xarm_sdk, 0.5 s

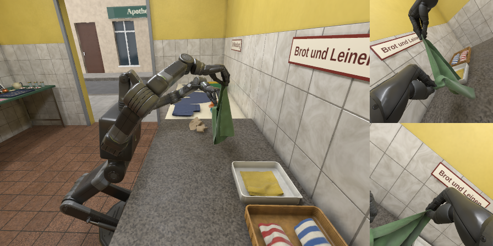R 597 -79 411, 57 5 -82, 82 7 57, 0, tips 15 42 124, 22 50 126, 6 50 126, -13 47 121, -28 49 109. L 588 52 257, 26 -51 -82, -41 71 -57, 0, tips 11 -46 123, 21 -50 126, 4 -53 126, -13 -49 122, -28 -51 110. Base. Camera 381 -968 604, 1 91 -41, 100 -3 -3
right.set_servo_cartesian([597.0, -79.1, 411.3, 145.0, -0.1, 95.2])
right.set_gripper_position(0)
right.move_thumb(15.0, 41.8, 124.3)
right.move_index(21.5, 49.8, 125.5)
right.move_middle(5.7, 49.5, 125.6)
right.move_ring(-12.6, 47.0, 121.4)
right.move_little(-28.1, 49.1, 109.5)
left.set_servo_cartesian([587.9, 51.8, 256.8, -145.4, -1.4, -151.0])
left.set_gripper_position(0)
left.move_thumb(11.2, -46.3, 123.2)
left.move_index(21.4, -49.9, 125.5)
left.move_middle(4.5, -52.9, 126.4)
left.move_ring(-12.6, -48.6, 121.7)
left.move_little(-28.2, -50.5, 109.8)
base.move(0.0, 0.0, 0.0)

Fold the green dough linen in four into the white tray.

right.set_servo_cartesian([596.9, -79.0, 411.4, 145.0, -0.1, 95.2])
right.set_gripper_position(2)
right.move_thumb(19.8, 76.6, 105.3)
right.move_index(18.4, 28.7, 114.8)
right.move_middle(5.0, 38.9, 119.9)
right.move_ring(-12.6, 47.5, 121.3)
right.move_little(-27.5, 49.5, 109.4)
left.set_servo_cartesian([587.9, 52.0, 256.7, -145.4, -1.5, -150.9])
left.set_gripper_position(394)
left.move_thumb(15.4, -17.3, 123.9)
left.move_index(21.3, -76.2, 125.2)
left.move_middle(4.2, -76.5, 124.9)
left.move_ring(-12.4, -76.2, 121.5)
left.move_little(-28.1, -78.2, 109.6)
base.move(0.0, -0.1, 0.0)
